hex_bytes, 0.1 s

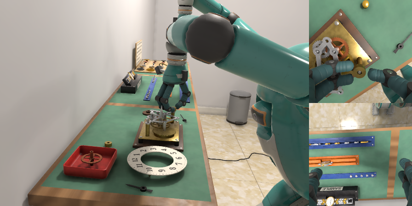R 124 143 1235, 0 100 0, -8 0 -100, 126, tips 0 -75 146, 12 74 147, -12 74 147. L 75 288 865, 1 100 1, 73 -1 68, 20, tips 0 19 129, 12 -18 131, -12 -18 131. Base. Camera 355, 1 30 96, 100 -5 0

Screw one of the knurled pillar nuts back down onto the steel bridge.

8008008008008008000008008008008008008008008008008058037FC80C80055FD67800800800800800800800800800800800800
